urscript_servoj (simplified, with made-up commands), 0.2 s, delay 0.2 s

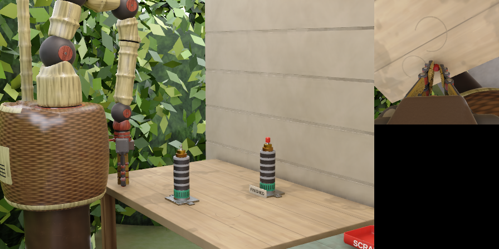R joints -6 17 73 100 -1 -10 34, 293 31 24, 0 0 -100, -44 -90 0, 16. Torso joints 450. Base. Camera -653 -1913 581, 54 83 -15, 84 -54 -1
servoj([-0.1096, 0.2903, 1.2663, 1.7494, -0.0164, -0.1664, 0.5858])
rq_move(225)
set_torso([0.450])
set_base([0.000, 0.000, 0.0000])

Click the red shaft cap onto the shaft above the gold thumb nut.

servoj([-0.0654, 0.2179, 1.2355, 1.8175, -0.0261, -0.1319, 0.5514])
rq_move(237)
set_base([0.000, 0.000, -0.0001])
